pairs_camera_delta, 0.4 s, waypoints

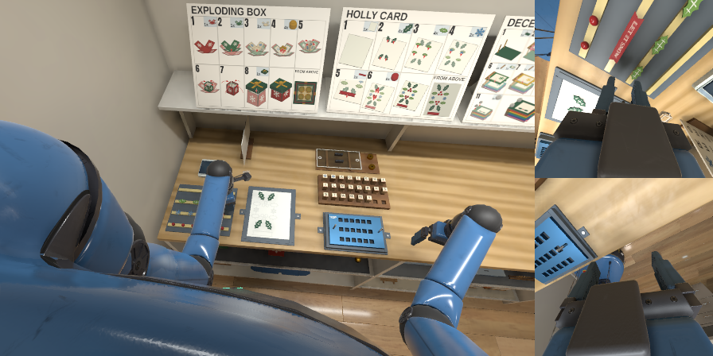R 529 221 808, 0 53 85, 92 33 -21, 94. L -148 100 965, 0 53 85, -31 -80 51, 32. Base. Head 23 58. Camera 919, 0 -53 -85

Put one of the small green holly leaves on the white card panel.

R: position x=+0 y=+0 z=+0 | L: position x=-27 y=-7 z=+16 rotation rx=+0.5 ry=+3.3 rz=+5.7 | base forward=+0 left=+0 turn_left=+0.0
